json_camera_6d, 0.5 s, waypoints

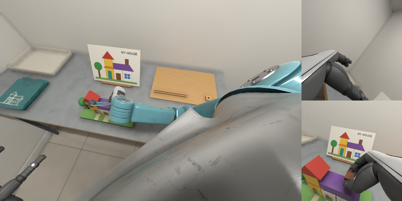R -188 -2 557, -55 32 77, 22 -84 50, 16, tips 15 30 124, 20 61 125, 4 61 125. L -381 158 332, 15 -84 53, 96 26 14, 96, tips 15 12 123, 21 -106 124, 4 -106 125. Base. Head -38 58. Camera 642, 0 -53 -85
{"right": {"position": [-0.188, -0.002, 0.557], "rotation": [-0.805, -0.448, -0.390, 0.221, -0.835, 0.504], "gripper": 0.016, "thumb": [0.015, 0.030, 0.124], "index": [0.020, 0.061, 0.125], "middle": [0.004, 0.061, 0.125]}, "left": {"position": [-0.381, 0.158, 0.332], "rotation": [0.250, -0.485, -0.838, 0.956, 0.259, 0.136], "gripper": 0.096, "thumb": [0.015, 0.012, 0.123], "index": [0.021, -0.106, 0.124], "middle": [0.004, -0.106, 0.125]}, "base": [0.000, 0.000, 0.000], "head": [-0.664, 1.013]}

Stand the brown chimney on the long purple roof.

{"right": {"position": [-0.187, 0.002, 0.564], "rotation": [-0.804, -0.448, -0.390, 0.224, -0.837, 0.499], "gripper": 0.001, "thumb": [0.017, 0.052, 0.116], "index": [0.020, 0.046, 0.119], "middle": [0.004, 0.055, 0.122]}, "left": {"position": [-0.381, 0.158, 0.332], "rotation": [0.250, -0.485, -0.838, 0.956, 0.259, 0.136], "gripper": 0.096, "thumb": [0.015, 0.012, 0.123], "index": [0.021, -0.106, 0.124], "middle": [0.004, -0.106, 0.125]}, "base": [0.000, 0.000, 0.000], "head": [-0.664, 1.013]}
